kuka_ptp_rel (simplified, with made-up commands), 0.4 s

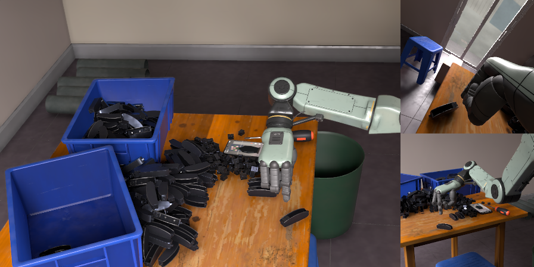R joints 74 36 63 55 -101 -80, 411 -494 84, 24 18 -95, 92 29 28, 0, tips 28 53 97, 23 57 149, 7 53 90, -13 48 80. Torso joints 480. Camera 1489 104 1058, -66 -52 -54, -57 82 -8

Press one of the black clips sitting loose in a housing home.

PTP_REL {A1 -0.01, A2 -0.03, A3 -0.05, A4 -0.01, A5 0.05, A6 -0.05}
SET_torso({t1 -6.3})
